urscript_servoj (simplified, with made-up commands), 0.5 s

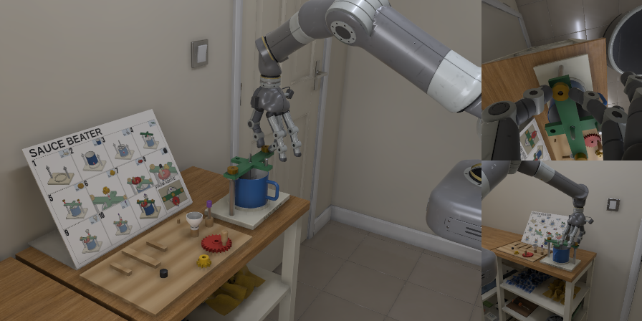R joints -25 54 -53 81 23 79 134, 695 -83 172, 0 0 -100, -98 20 0, 23, tips 0 -26 175, 30 95 176, 0 20 177, -30 94 176. Torso joints 847. Camera -42 1059 669, 54 -75 -38, -80 -60 3
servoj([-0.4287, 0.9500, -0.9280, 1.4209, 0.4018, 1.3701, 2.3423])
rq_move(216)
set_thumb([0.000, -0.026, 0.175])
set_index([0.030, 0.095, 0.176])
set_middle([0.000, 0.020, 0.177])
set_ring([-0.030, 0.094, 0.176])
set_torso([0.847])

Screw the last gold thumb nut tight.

servoj([-0.4323, 0.9520, -0.9332, 1.4224, 0.4025, 1.3717, 2.3586])
rq_move(196)
set_thumb([0.000, -0.032, 0.176])
set_index([0.030, 0.098, 0.175])
set_middle([0.000, 0.026, 0.178])
set_ring([-0.030, 0.096, 0.175])
